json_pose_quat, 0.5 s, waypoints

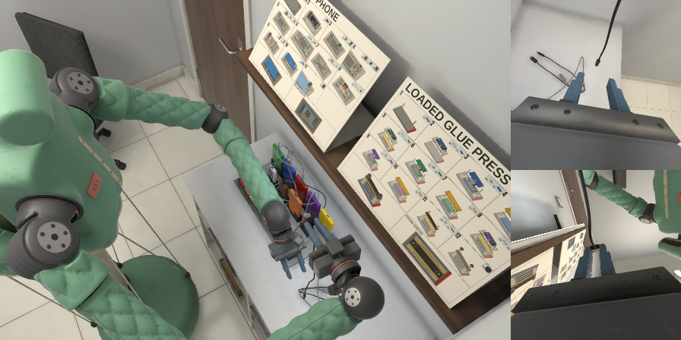R 731 -255 661, -34 92 -17, -94 -35 0, 15. L 717 -212 223, 25 -66 -71, -94 -35 0, 42. Base. Camera 578 -699 1625, 2 54 -84, 100 -9 -3
{"right": {"position": [0.731, -0.255, 0.661], "rotation": [0.367, -0.629, 0.438, 0.528], "gripper": 0.015}, "left": {"position": [0.717, -0.212, 0.223], "rotation": [0.218, 0.760, -0.525, 0.315], "gripper": 0.042}, "base": [0.000, 0.000, 0.000]}

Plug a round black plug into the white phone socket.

{"right": {"position": [0.732, -0.256, 0.661], "rotation": [0.367, -0.628, 0.438, 0.528], "gripper": 0.000}, "left": {"position": [0.737, -0.272, 0.171], "rotation": [0.218, 0.755, -0.529, 0.321]}}
